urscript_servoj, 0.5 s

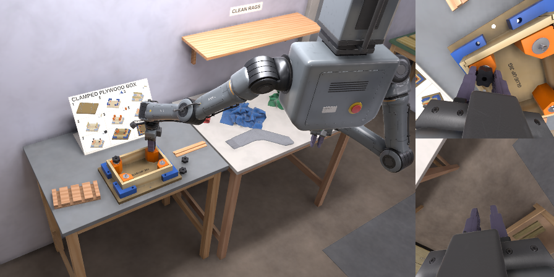R joints -32 12 -18 128 5 -94 30, 231 -180 228, 0 0 -100, -23 -97 0, 22. L joints 24 34 6 33 -51 -52 -85, 438 570 109, 1 0 -100, -95 30 0, 33. Torso joints 748. Base. Camera -1039 721 1420, 74 -21 -64, -21 -97 8
servoj([-0.5517, 0.2122, -0.3169, 2.2307, 0.0891, -1.6396, 0.5195]) # right
rq_move(195) # right
servoj([0.4194, 0.5988, 0.0985, 0.5741, -0.8836, -0.9100, -1.4795]) # left
rq_move(166) # left
set_torso([0.748])
set_base([0.000, 0.000, 0.0000])

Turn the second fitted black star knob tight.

servoj([-0.5512, 0.2127, -0.3174, 2.2315, 0.0891, -1.6408, 0.5202]) # right
servoj([0.4426, 0.6185, 0.0313, 0.5445, -0.9041, -0.8607, -1.6313]) # left
rq_move(128) # left
set_base([0.000, 0.000, 0.0001])
